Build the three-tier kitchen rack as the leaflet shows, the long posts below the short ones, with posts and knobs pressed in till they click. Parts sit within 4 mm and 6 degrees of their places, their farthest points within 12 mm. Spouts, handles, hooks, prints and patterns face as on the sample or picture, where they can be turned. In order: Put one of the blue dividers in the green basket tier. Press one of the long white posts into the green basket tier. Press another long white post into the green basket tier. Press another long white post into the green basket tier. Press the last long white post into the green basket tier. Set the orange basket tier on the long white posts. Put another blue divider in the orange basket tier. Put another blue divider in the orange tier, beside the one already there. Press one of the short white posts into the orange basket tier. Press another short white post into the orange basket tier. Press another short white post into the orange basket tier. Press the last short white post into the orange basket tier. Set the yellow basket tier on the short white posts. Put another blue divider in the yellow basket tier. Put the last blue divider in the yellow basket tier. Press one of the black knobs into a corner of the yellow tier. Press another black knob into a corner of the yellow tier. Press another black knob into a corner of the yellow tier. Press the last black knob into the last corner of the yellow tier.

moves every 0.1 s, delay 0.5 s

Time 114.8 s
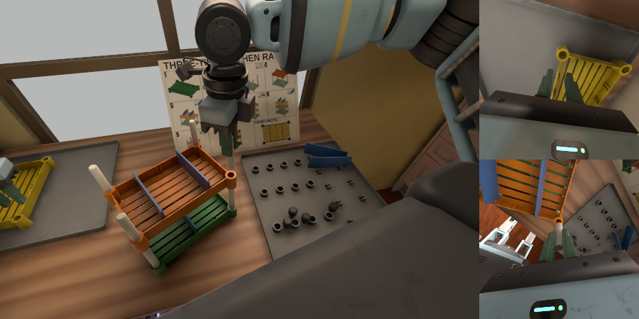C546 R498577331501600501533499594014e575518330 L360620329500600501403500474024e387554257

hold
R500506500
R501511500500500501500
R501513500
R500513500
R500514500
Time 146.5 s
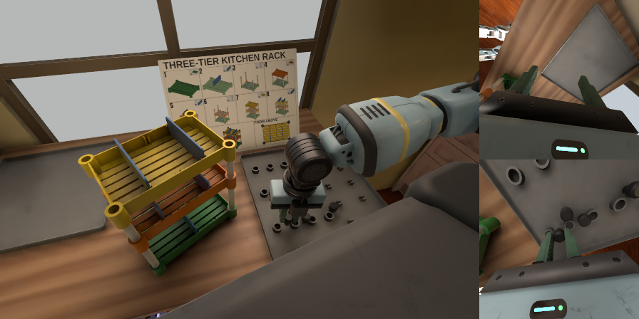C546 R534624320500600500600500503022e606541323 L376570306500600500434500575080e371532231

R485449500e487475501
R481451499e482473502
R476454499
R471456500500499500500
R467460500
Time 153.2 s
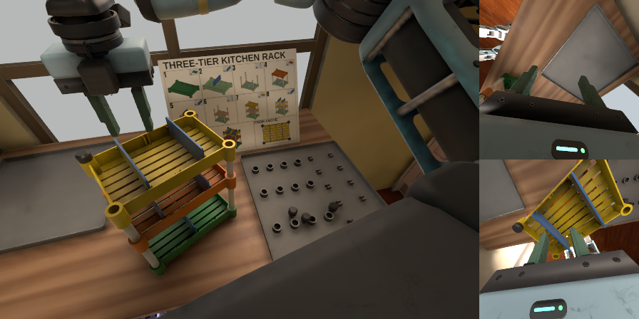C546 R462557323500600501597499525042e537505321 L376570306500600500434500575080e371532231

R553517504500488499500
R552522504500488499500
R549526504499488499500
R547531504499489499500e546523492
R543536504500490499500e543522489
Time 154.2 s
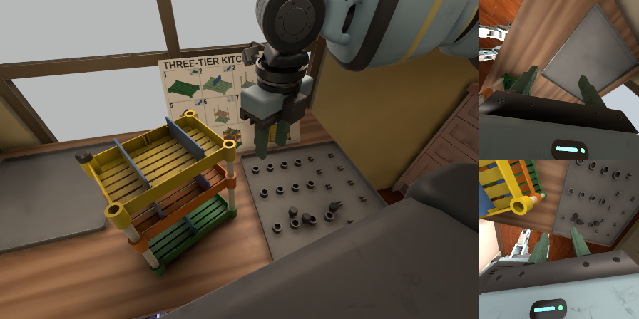C546 R520573326501600500574499567042e594519324 L377570306500600500434500575080e371532230

R513553502e509519496
R509551501500499500500e502515500
R505540501500499500500
R502528501
R500514500
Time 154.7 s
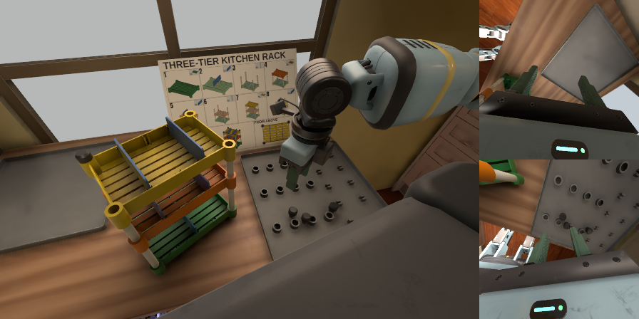C546 R536599328502600500565499576042e611534319 L376570306500600500434500575080e371532231

R500505499
R500500500
hold
hold
R499509500
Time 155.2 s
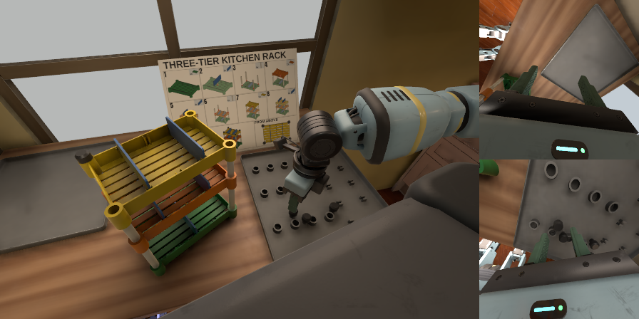C546 R540620328502600500563499578042e613542318 L377570306500600500434500575080e371532230

R498519500500500501500
R498524501
R499521501
R500513500
hold
hold
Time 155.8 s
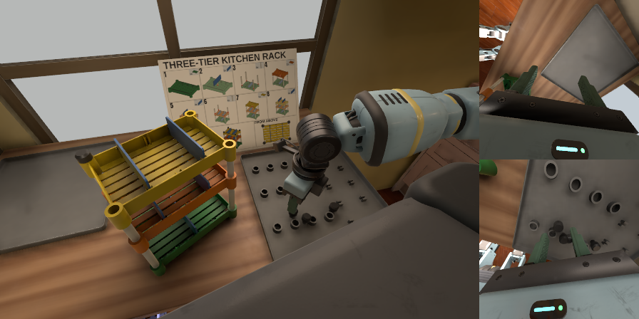C546 R540622328502600500563499578042e612543319 L377570306500600500434500575080e371532231

R500500500500500500460
R500500500500500500460
R500500500500500500460
hold
hold
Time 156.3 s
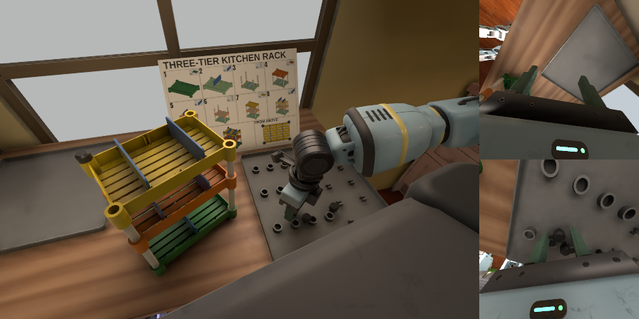C546 R539630328501600500563499578042e611547320 L377570306500600500434500575080e371532231

hold
R500490500
R499480500
R498477499
R496476497
R489468495e495485503
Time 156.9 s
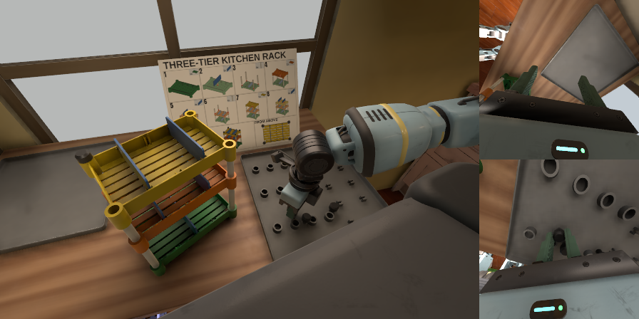C546 R539630328501600500563499578022e611547320 L377570306500600500434500575080e371532231

R482460492e488480507
R475456489e481479511
R471456487e476479513
R468456486e471477513
R467457486e468475512
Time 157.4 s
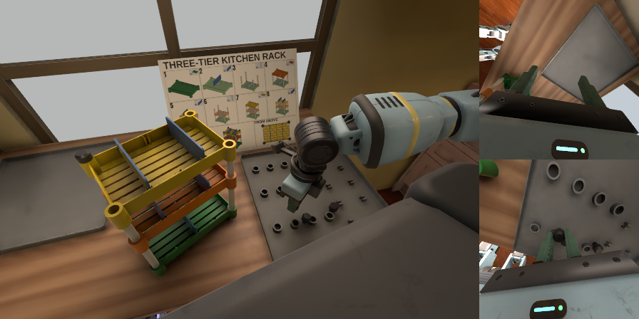C546 R538621327501600500563499578022e612544319 L377570306500600500434500575080e371532231

R466459485e465473510
R464461485
R462461485
R462463484
R461464484
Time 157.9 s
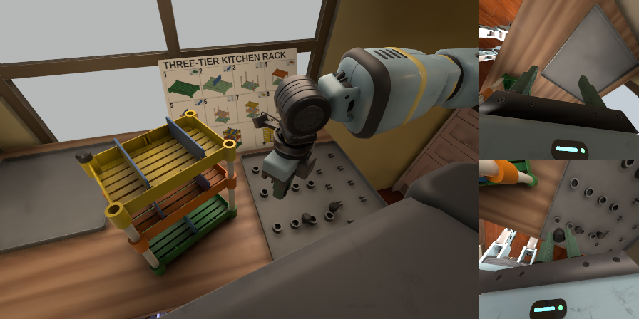C546 R525597322501600500563499578022e601532325 L377570306500600500434500575080e371532231

R460466483
R458468482e456475494
R456470482
R454474481
R453479481
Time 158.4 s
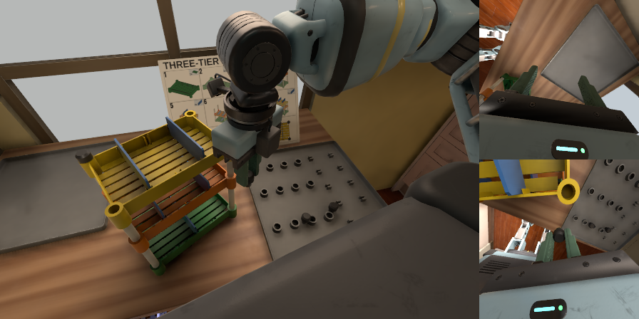C546 R505576314501600500563499577022e580518329 L376570306500600500434500575080e371532231

R454487481e453489485
R457494482e457493485
R466501486e467498488
R476508490
R482513493
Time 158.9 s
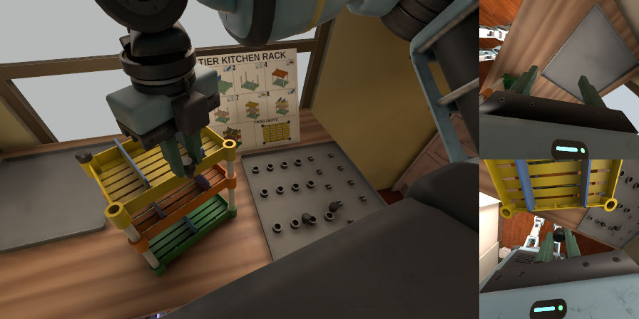C546 R481559304501600500563499577022e555506325 L377570306500600500434500575080e371532231

R485518495
R491513497
R497507499
hold
hold
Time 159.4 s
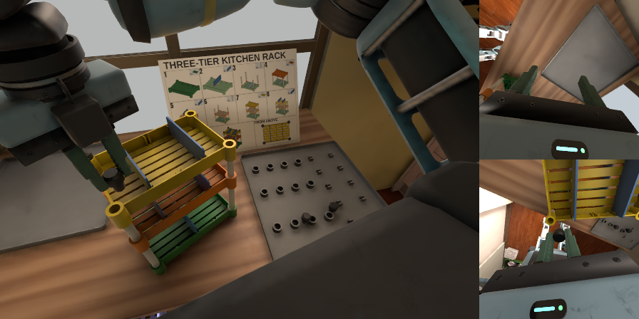C546 R461557296501600501563499577022e534504319 L376570306500600500434500575080e371532231

hold
hold
hold
R500506500
R500512500
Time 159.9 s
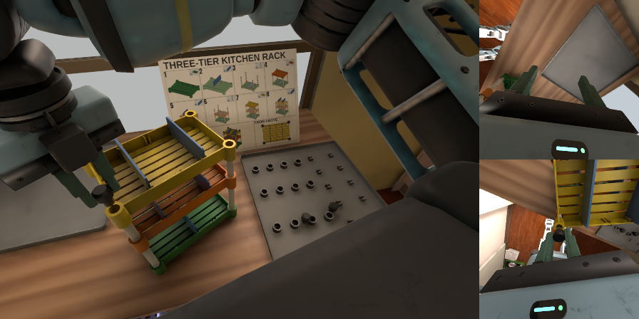C546 R456562294500600500563499577022e530507318 L376570306500600500434500575080e371532231

R500515500
R500514500
R500514500
R501514500
R501514500e500503502
R501517500
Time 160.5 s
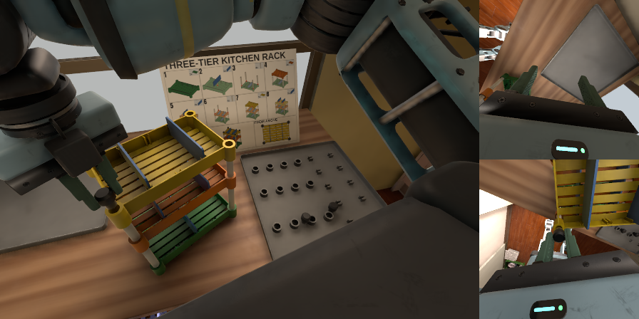C546 R456565294500600501563499577022e530508319 L376571306500600500434500575080e371533231

R501518500
hold
hold
L499499501
hold
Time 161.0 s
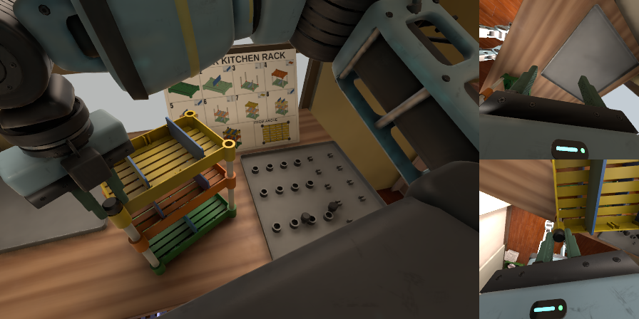C546 R456570294499600501563500577022e529510320 L376570306500600500434500575080e370533231

R501518501
hold
hold
hold
hold
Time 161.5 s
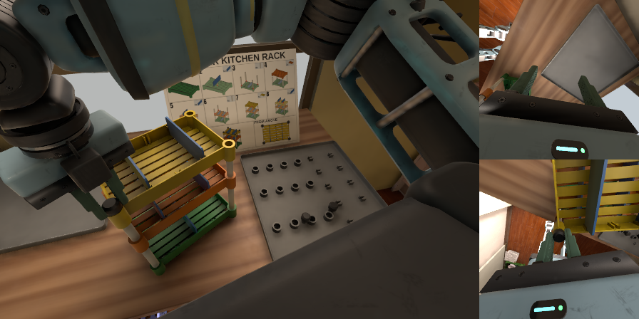C546 R456570294499600501563500577022e529510320 L376571306500600500434500575080e370533231

R501509500
R500502500499500499520
R500500500
hold
hold
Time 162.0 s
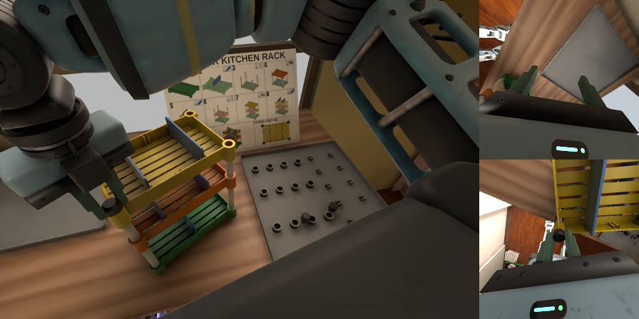C546 R456570294499600501563500577022e529510320 L376570306500600500434500575080e370533231

R500498500
R500491501
R500482501
R504479502
R511482503
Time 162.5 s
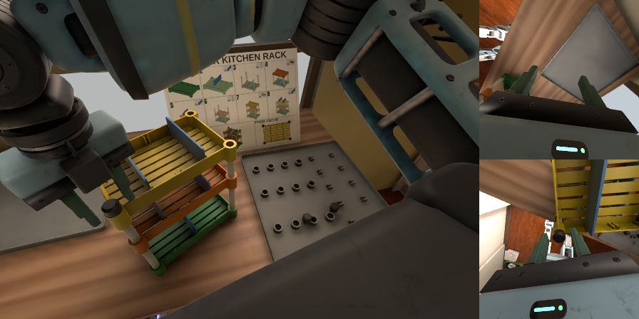C546 R457570293500600500563500577042e530510319 L377570306500600500434500575080e371532230

R524490507e523492505
R535499512
R543510515
R548519516500500499500
R548524516e547512514
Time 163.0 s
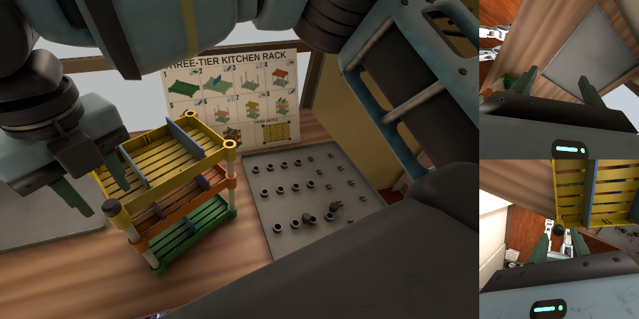C546 R457563294500600500564500577042e531507319 L377570306500600500434500575080e371532230

R546526515e548513511
R545528515e546518509
R544529514e546519506
R544531514e545521503
R543532514e545522500
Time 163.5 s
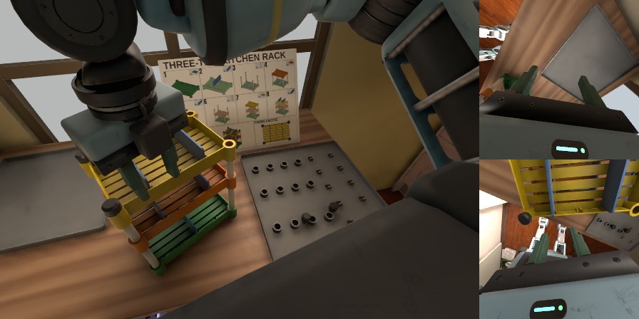C546 R476565300500600500563500577042e550508325 L376570306500600500434500575080e371532231

R542533514e545523497
R542532514
R542534513
R540534513
R539535513
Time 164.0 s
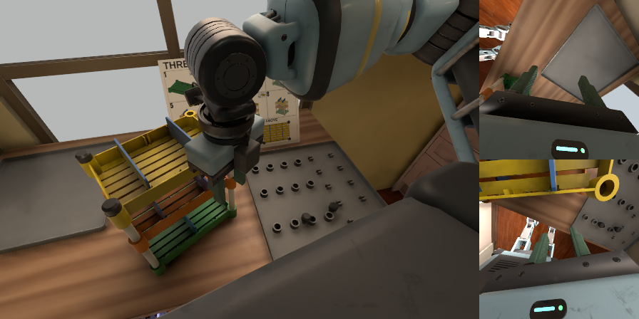C546 R501580308500600500563500577042e575517329 L376570306500600500434500575080e371532231

R538536513
R535534512e531517481
R530529510
R522523508
R517519506
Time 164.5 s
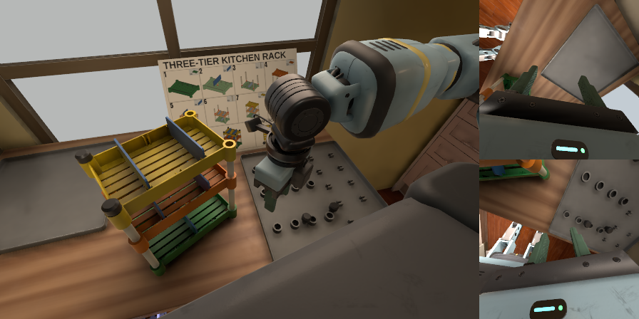C546 R524598315500600500563500577042e600531325 L377570306500600500434500575080e371532230

R515518505
R514517505
R509510503
hold
R500500500
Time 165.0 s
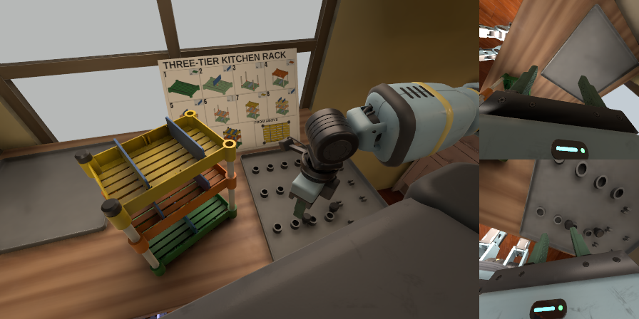C546 R542614321501600500563500578042e616541315 L377570306500600500434500575080e371532230

hold
hold
hold
R499509501
R498517502
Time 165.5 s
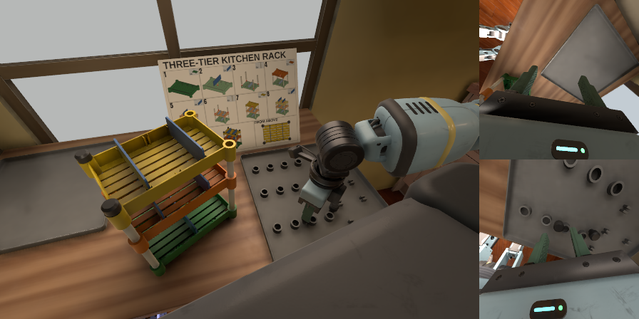C546 R548621323501600500563499578042e621544311 L377570306500600500434500575080e371532230

R498521501
R499519501
R500512500
hold
hold
R500500500500500500460
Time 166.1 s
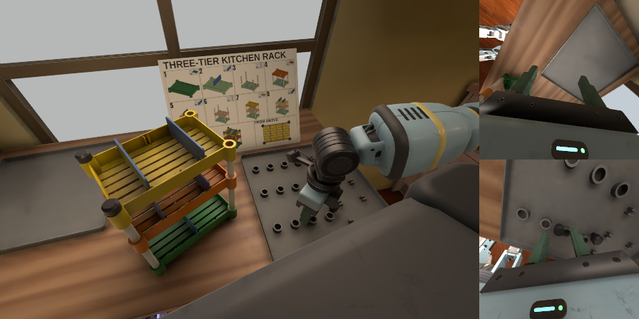C546 R547626323501600500563499578042e619545313 L377570306500600500434500575080e371532230

R500500500500500500460
R500500500500500500464
hold
hold
hold
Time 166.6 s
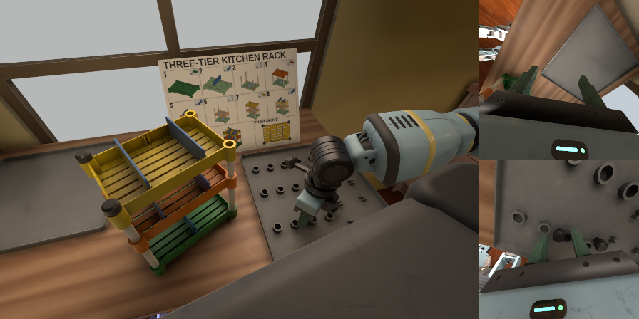C546 R547630323501600500563499578042e618546314 L377570306500600500434500575080e371532230

R500491500
R500482500
R499478500
R497477501e501489499
R492471503
R486464506
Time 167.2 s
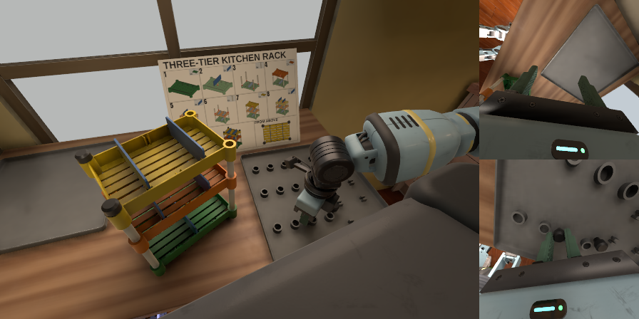C546 R547630323501600500563499578022e618546314 L377570306500600500434500575080e371532230

R480459509
R476456512
R473456513
R471458513e474477515
R469460514e471476514
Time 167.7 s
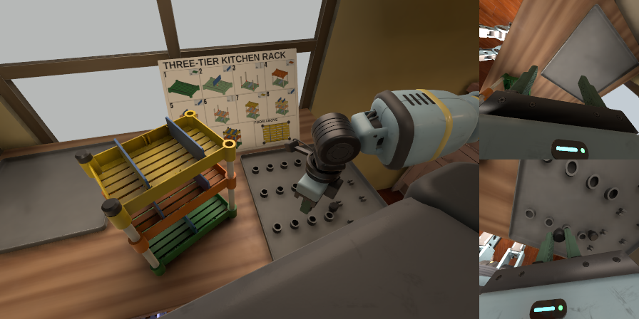C546 R544616324501600500563499578022e619542313 L376570306500600500434500575080e371532231

R468461515e469477513
R466462516e467478512
R465464516e465480511
R464464517e464481509
R463466517e462482507
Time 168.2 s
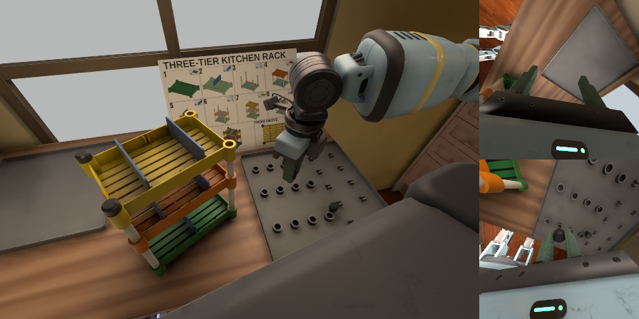C546 R530592331501600500563499577022e608532320 L377570306500600500434500575080e371532231

R462469517e459484506
R460470519e457485504
R458475520e454489503
R456478520500500501500e451491501
R455486521e449495499
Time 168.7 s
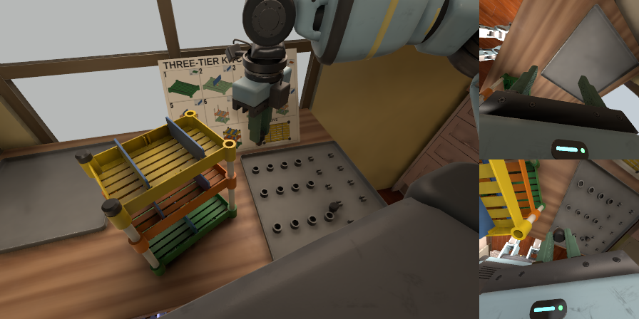C546 R511572340501600500563499577022e589520327 L377570306500600500434500575080e371532231

R456496521e448500497
R466507517
R478514511
R491514506
R498507502
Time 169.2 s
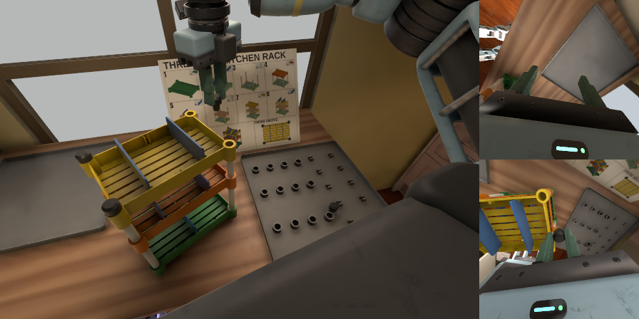C546 R489558351501600499563500577022e565513329 L377570306500600500434500575080e371532231

hold
R500501500
hold
hold
hold
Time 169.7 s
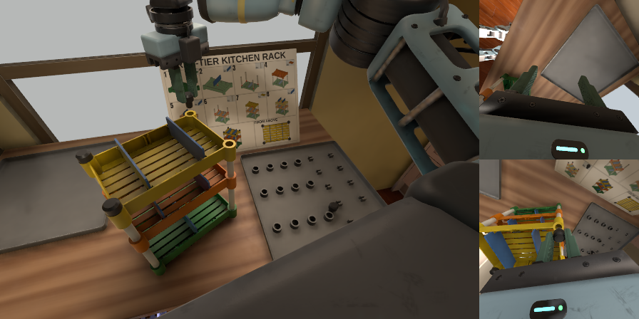C546 R475562357501600500563499577022e546516328 L376571306500600500434500575080e371533231

hold
R500506499
R499512498
R499515499
R500514500
R500515500
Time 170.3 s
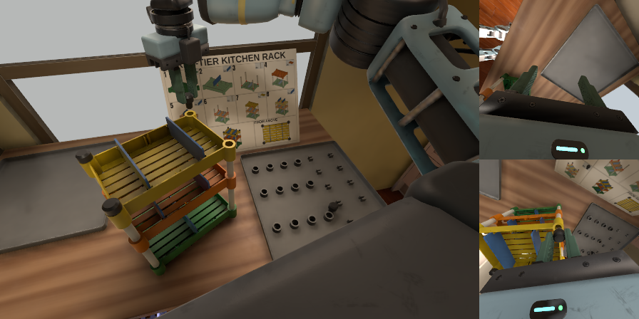C546 R475563357501600500564499577022e546516328 L376571306500600500434500575080e371533231

R501515500
R501515500
R501519501500500499500
R501520501
hold
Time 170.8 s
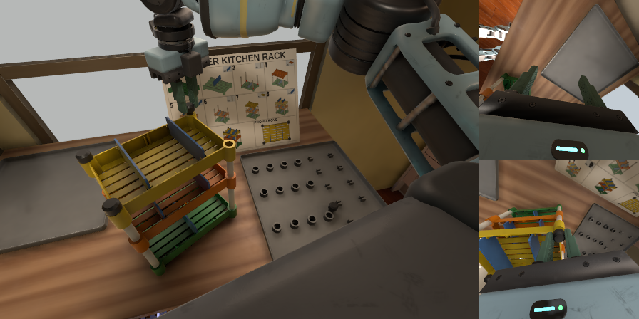C546 R475569357501600500563499577022e547519329 L376571306500600500434500575080e371533231

hold
hold
hold
R501510500
R501502500499500499520e499497500
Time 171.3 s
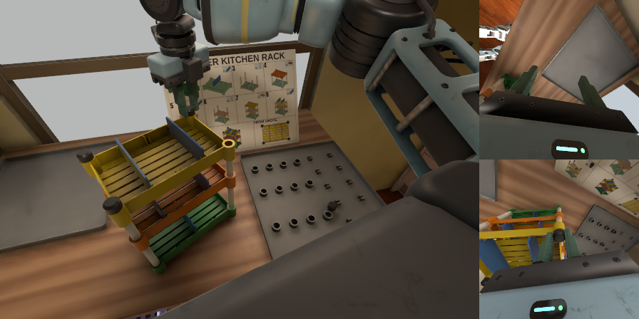C546 R475571358500600501564499577022e547520331 L376571307500600500434500575080e370533232

R500500500
hold
hold
R500498499
R500493500
R501485500
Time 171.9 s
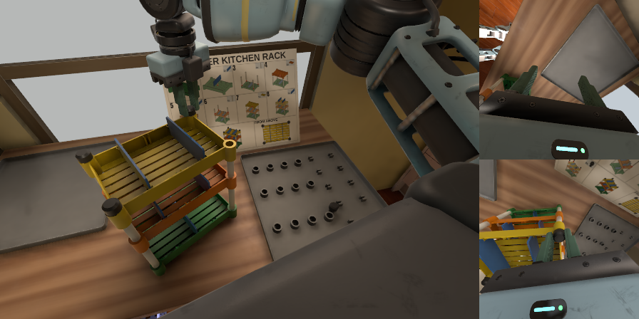C546 R475570356501600500564499577029e548519329 L377571306500600500434500575080e371533231

R507482498
R516486495
R531495492
R544503489500500499500e547497502
R551510488e553499500
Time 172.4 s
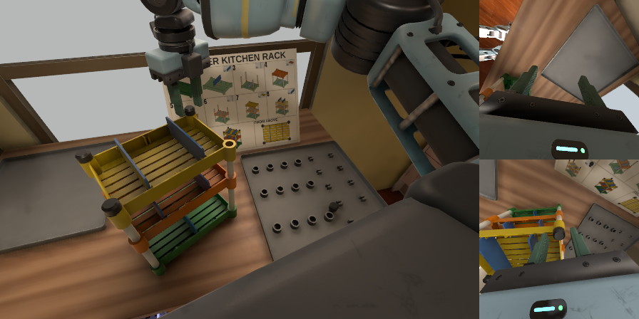C546 R475567356501600500564499577042e548518329 L377570306500600500434500575080e371532230

R551515486
R549519486
R549521487
R548524488
R547525488
